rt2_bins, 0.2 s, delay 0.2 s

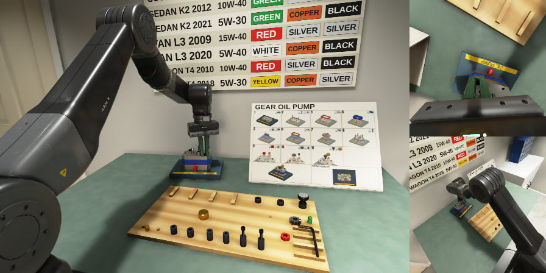R 733 -84 95, 0 0 -100, -47 88 0, 8. Base. Camera -94 -308 410, 93 25 -28, 24 -97 -5

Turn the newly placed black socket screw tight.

0 128 128 128 128 128 128 201 128 128 128
